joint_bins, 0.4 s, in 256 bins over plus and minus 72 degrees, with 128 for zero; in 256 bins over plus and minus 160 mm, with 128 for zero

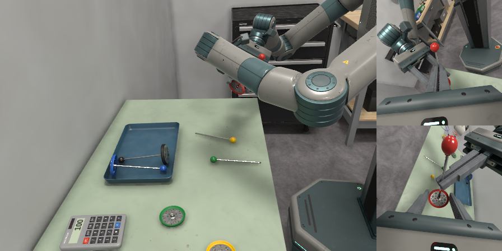R joints 42 15 -52 119 -136 78 -35, 552 120 150, 32 67 -67, 85 12 52, 66. L joints 62 45 -61 96 -56 84 -111, 521 133 202, -41 -71 -58, -51 70 -50, 4. Torso joints 777. Camera 508 1147 609, 20 -83 -52, -98 -19 -7

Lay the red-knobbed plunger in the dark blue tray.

128 128 128 128 128 128 128 209 128 128 128 128 128 128 128 0 128
